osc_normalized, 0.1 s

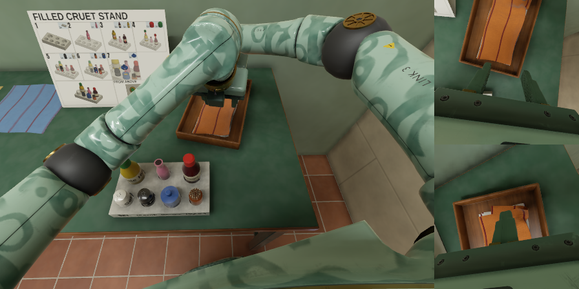R 711 -219 890, 44 -24 -87, -46 -89 1, 0. L 493 -120 989, 39 -17 -90, -40 -92 0, 56. Base. Head -15 56. Camera 149 -19 1326, 54 -14 -83, -26 -97 0

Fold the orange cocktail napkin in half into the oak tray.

[0.006, 0.002, -0.050, 0.000, 0.000, 0.000, 1.00, -0.035, 0.023, 0.024, -0.006, -0.006, 0.020, -0.02, 0.000, 0.000, 0.000, 0.000, 0.000]
